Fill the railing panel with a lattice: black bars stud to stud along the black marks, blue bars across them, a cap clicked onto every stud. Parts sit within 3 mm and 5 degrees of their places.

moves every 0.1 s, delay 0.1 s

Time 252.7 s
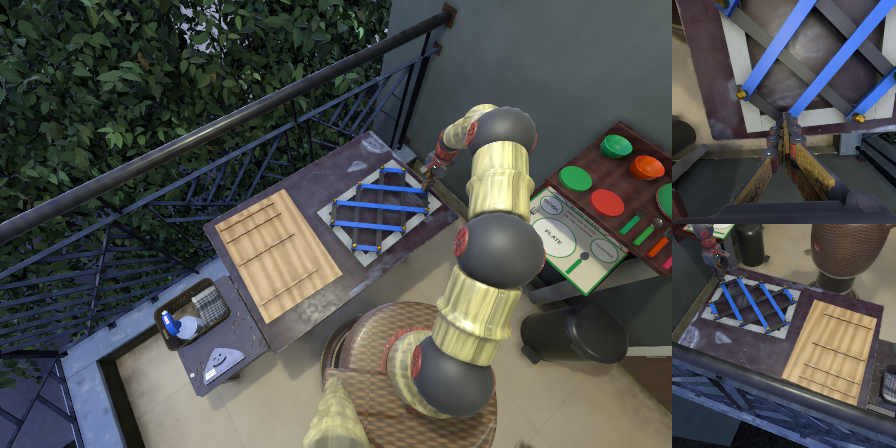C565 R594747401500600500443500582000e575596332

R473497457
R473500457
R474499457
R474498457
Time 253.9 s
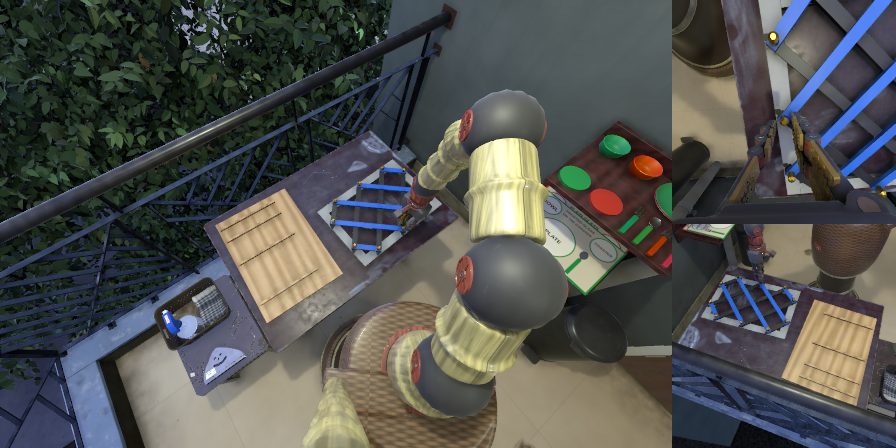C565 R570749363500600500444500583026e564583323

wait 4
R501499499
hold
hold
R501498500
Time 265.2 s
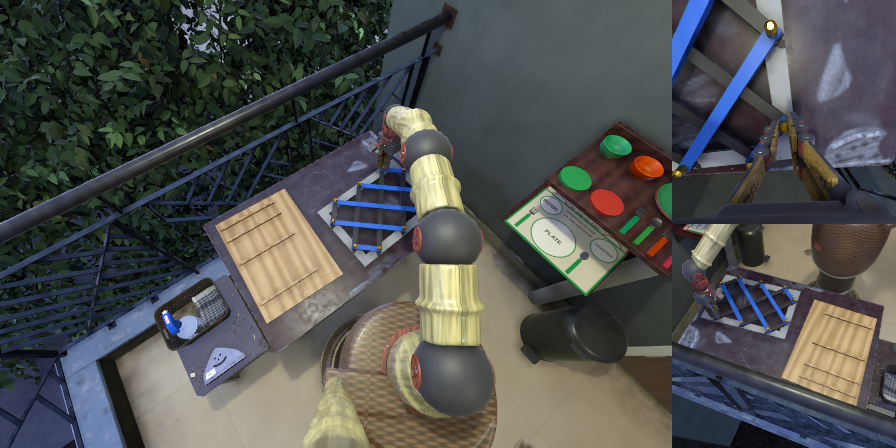C565 R555756437500600499444501583014e553629349

R500506498
R501509498
R501510498
R501509498
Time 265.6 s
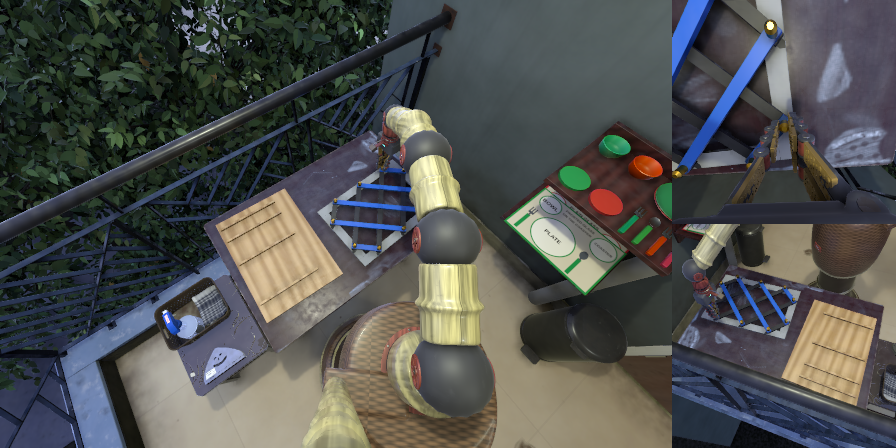C565 R555757438500600499444500583014e553631350

R500505498
R500500498
R501498498
R501496498
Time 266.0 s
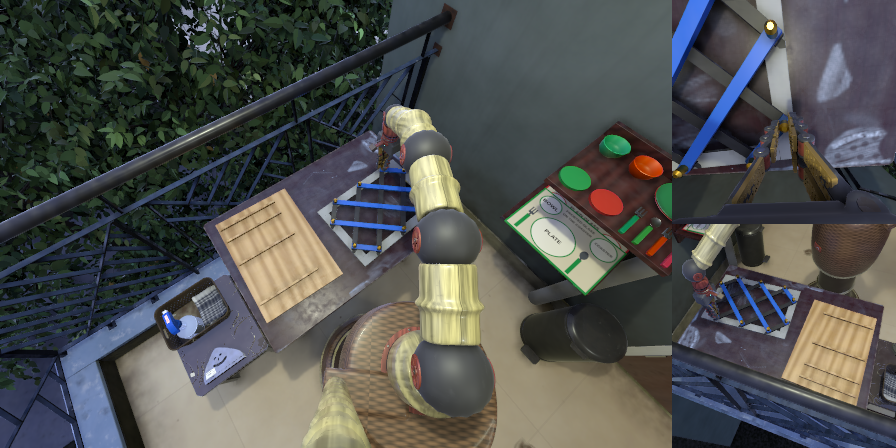C565 R555756437500600499444501583014e553630349

hold
R500496499501500500500
hold
hold
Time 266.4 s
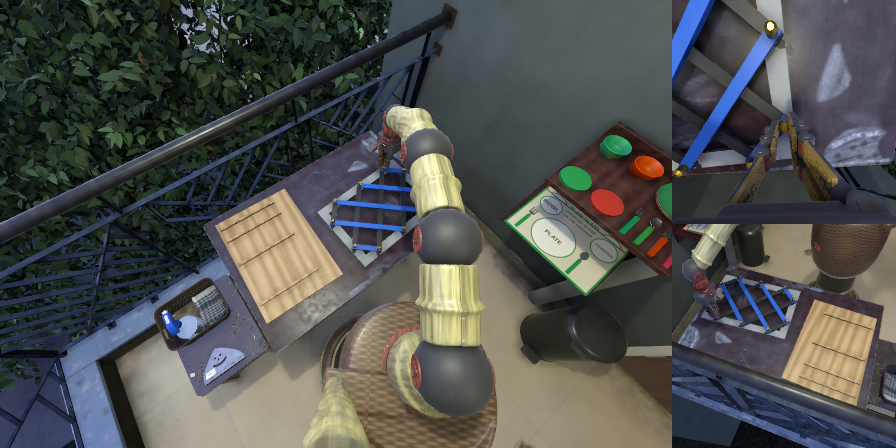C565 R555756437500600500444500583014e553628348

hold
hold
hold
R501497498
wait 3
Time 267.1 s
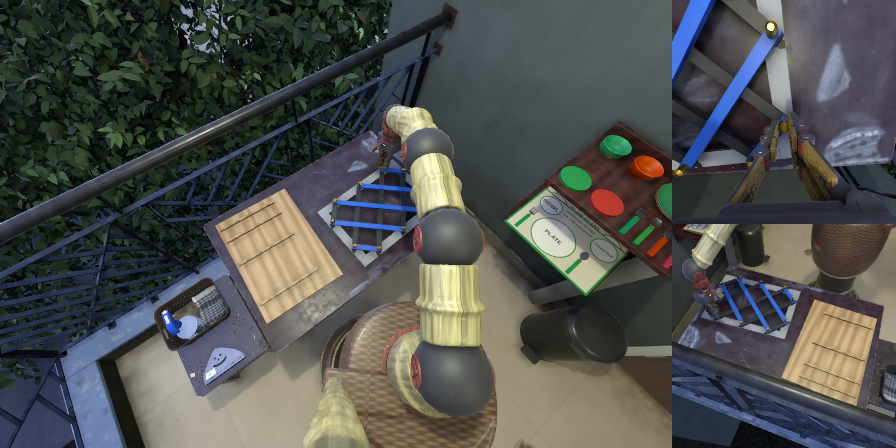C565 R555756437500600500444500583014e553628348

R500495499
R500494499
R500496499
R501501498
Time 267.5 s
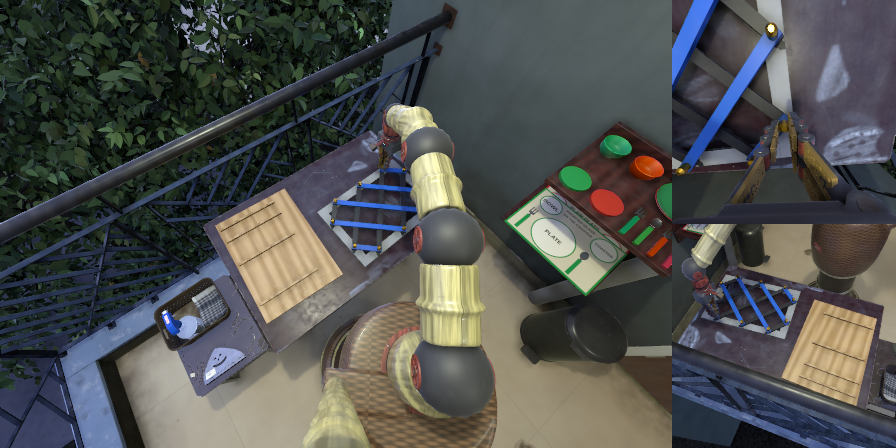C565 R554755437500600500444500583014e553627348

R501502498
R501502499500500500510
R500500499500500500508
hold
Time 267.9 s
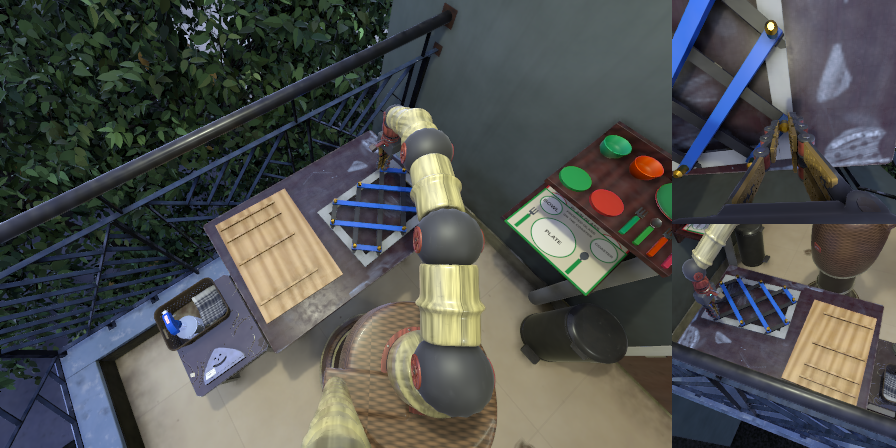C565 R555756437500600500444500583014e553628348

hold
hold
hold
hold
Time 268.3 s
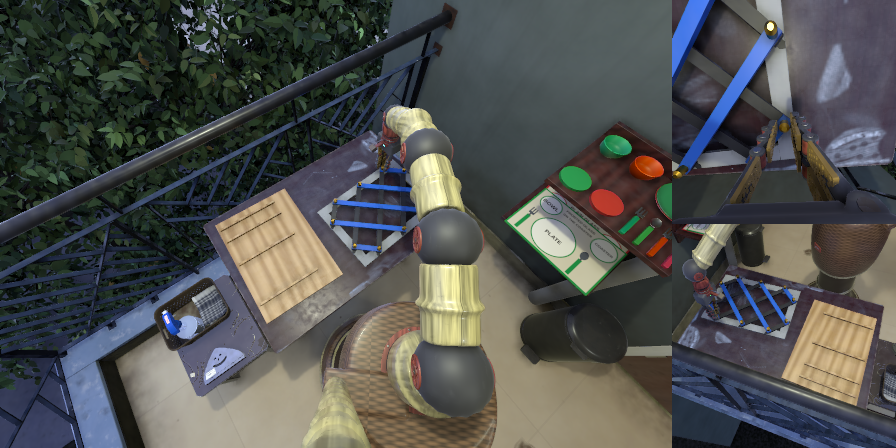C565 R554756437500600500444500583022e553628348

R501493498
R501488499
R500486501
R499488501
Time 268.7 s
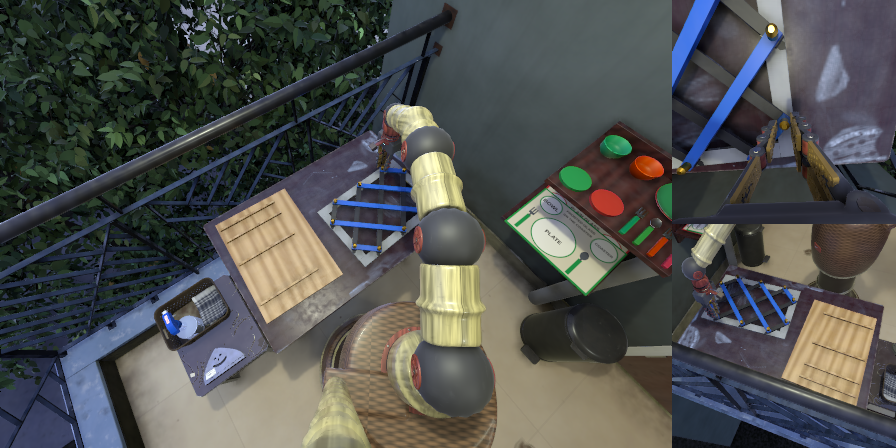C565 R554753437500600500444500583022e553626348

R499493500
hold
hold
R501498499500500500478
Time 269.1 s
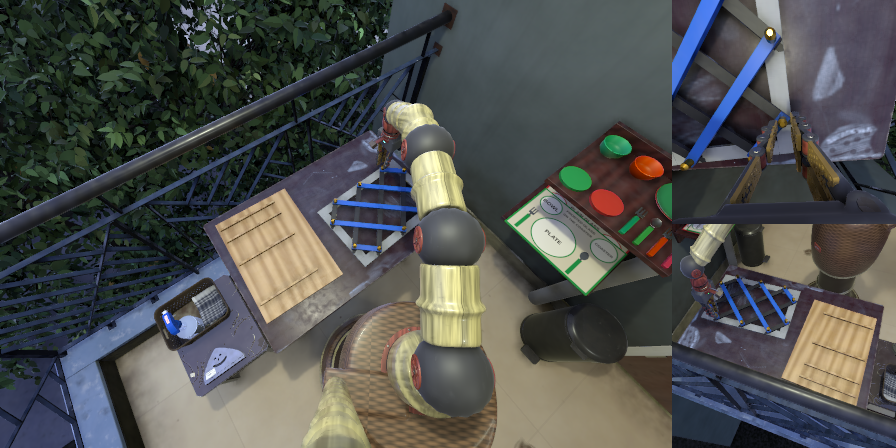C565 R554752437500600500444500583022e553625348

hold
hold
hold
hold
hold
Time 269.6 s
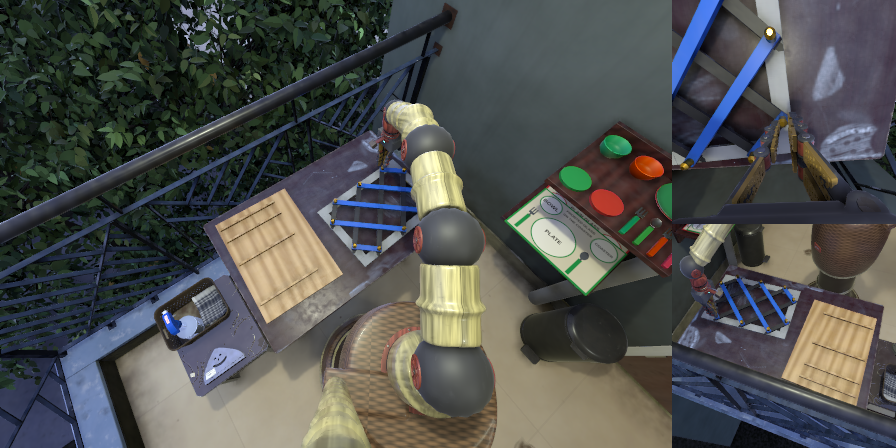C565 R554752437500600500444500583005e553625348

hold
hold
hold
R500502498
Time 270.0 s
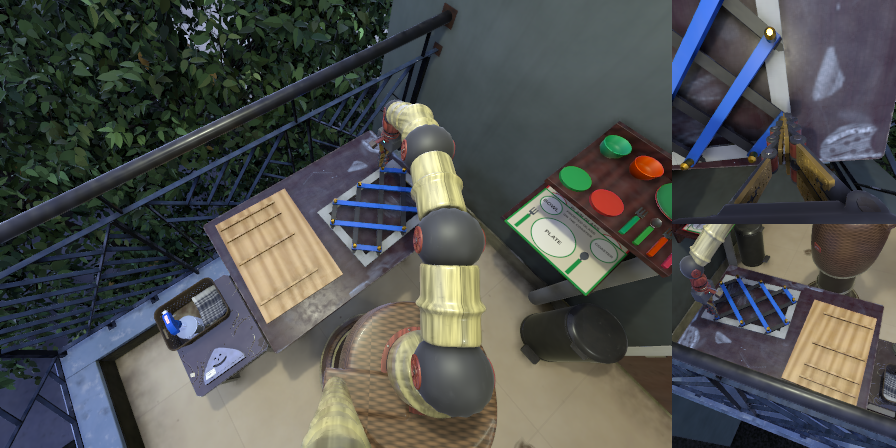C565 R554752437500600500444500583000e553625348

R500507498
R500511498
R501515499
R501519498
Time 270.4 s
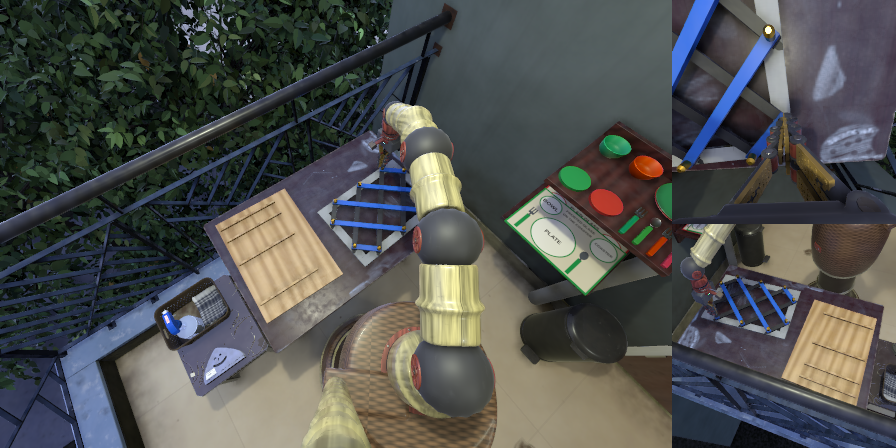C565 R554753439500600500444500583000e552628350

R500522497
hold
hold
R500514497
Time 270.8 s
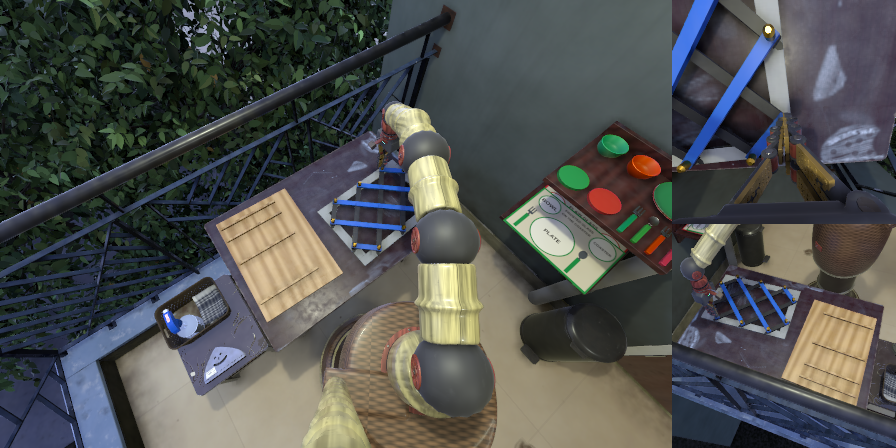C565 R554754441501600499444501583000e552631352

R500505497
R500487495
R498468491501500501540
R492456478502500501540
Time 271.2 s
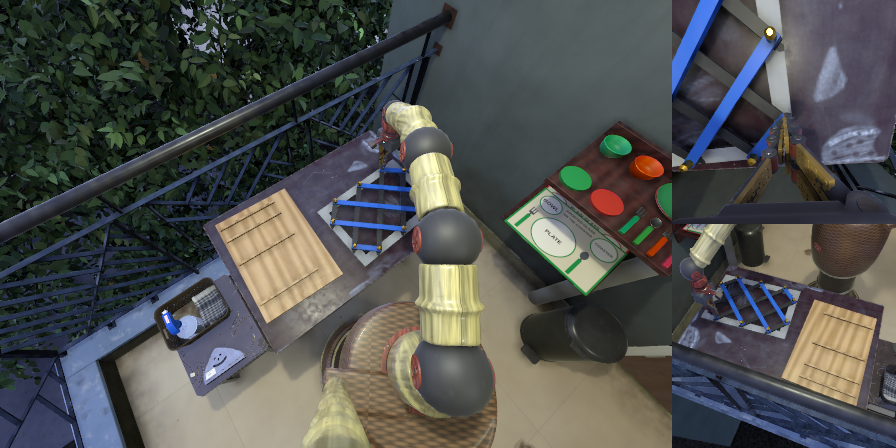C566 R554749436500600499444501583000e552622347

R485460462501500500540
R481473452500500500540
R480482451500500500540
R480487451499500500540
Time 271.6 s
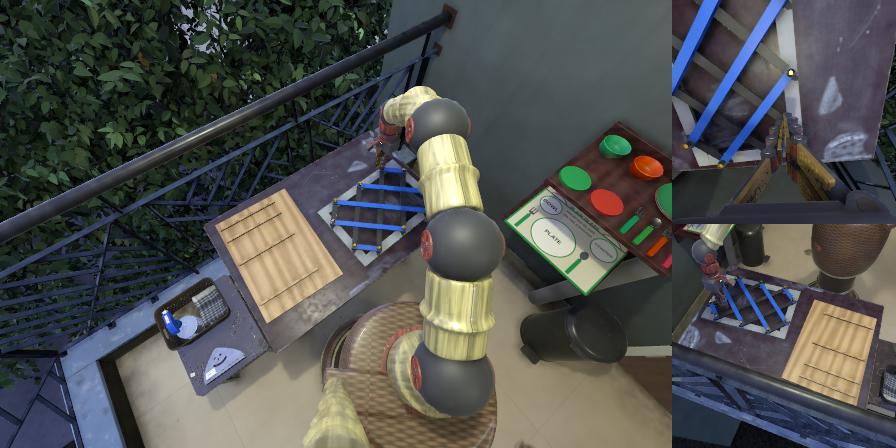C565 R546736419500600501444499583006e548597339

R479486451499500500540
R479486450499500501540
R479485450499500501540
R480485450499500500540
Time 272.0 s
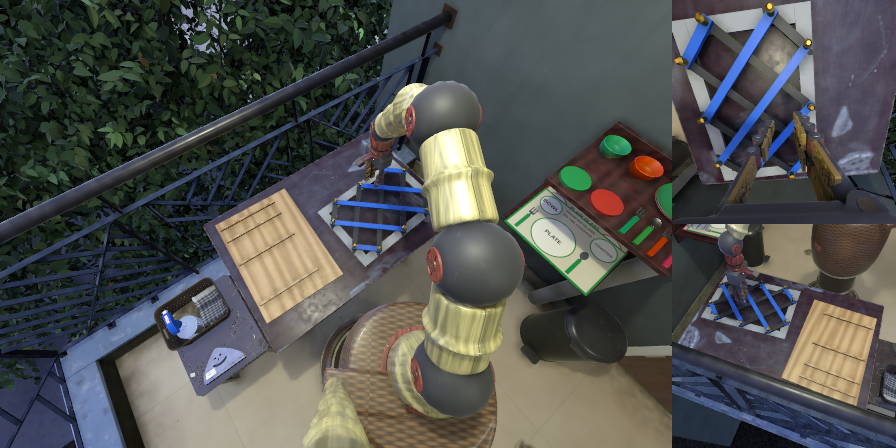C565 R537731397500600501444499583041e543582328

R480486451499500500540
R482488456499500500540
R485489463499500500540
R489492474499500501540
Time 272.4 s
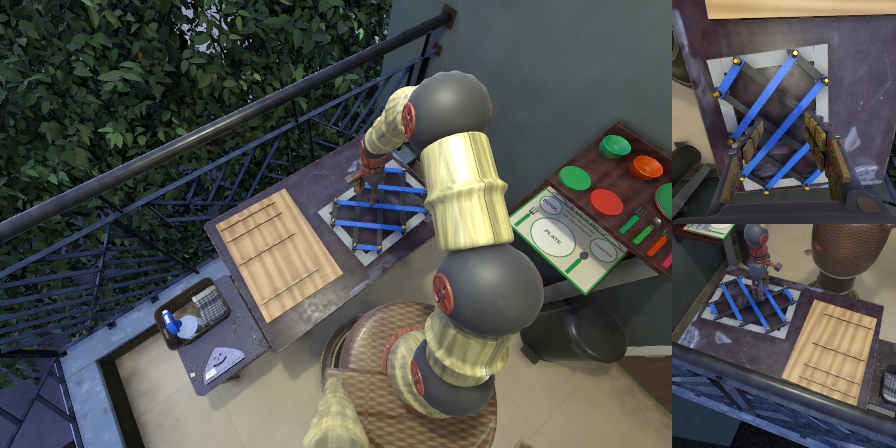C565 R529726379501600501444499583077e539571317

R494495484499500501540
R498497493499500500540
R499498498499500500538
hold
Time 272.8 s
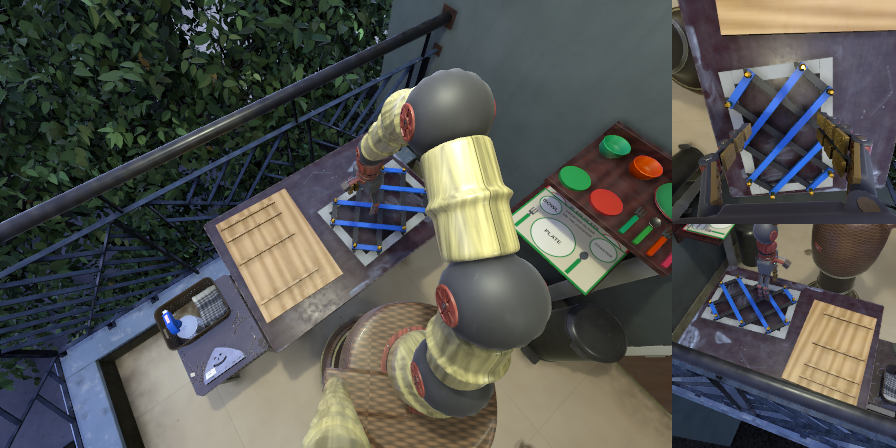C565 R527725375500600500444500583112e538569315

hold
hold
hold
hold
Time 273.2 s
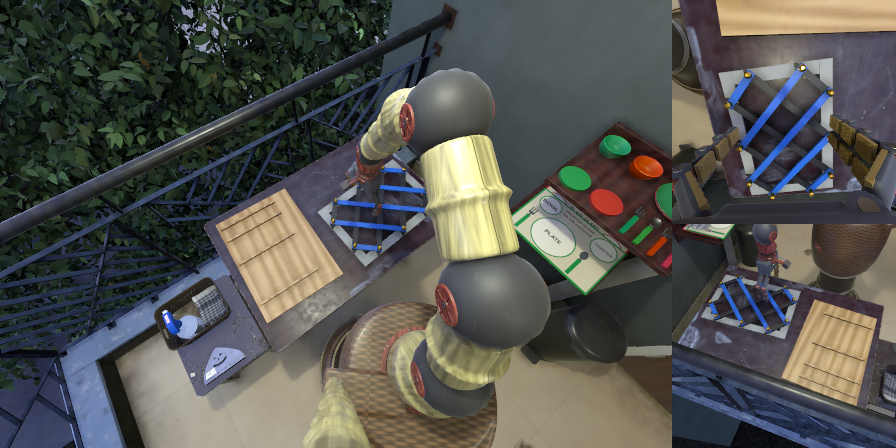C565 R527725375500600500444500583132e538569315

hold
hold
hold
hold
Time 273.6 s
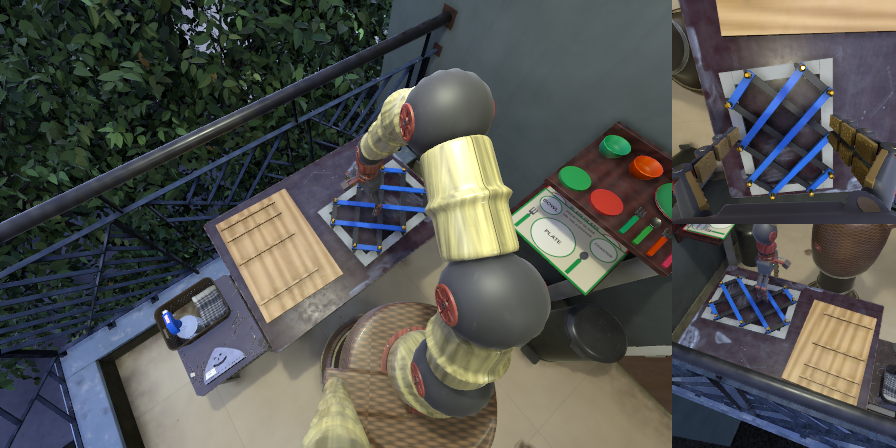C565 R527725375500600500444500583132e538569315

hold
hold
hold
hold
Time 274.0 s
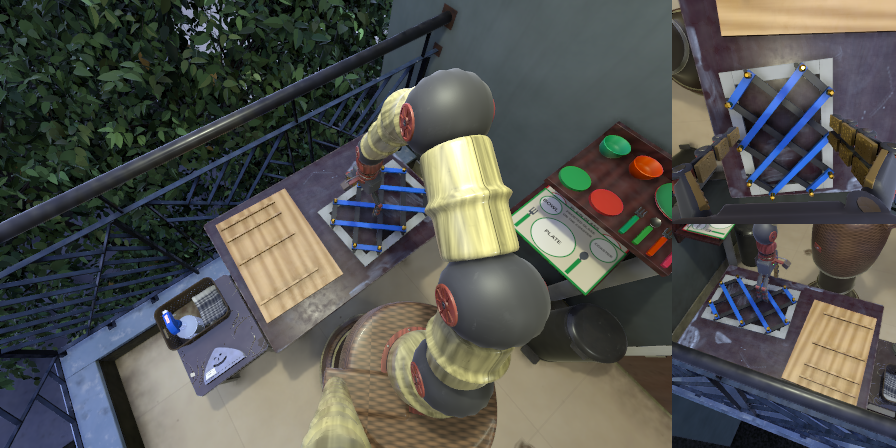C565 R527725375500600500444500583132e538569315

done
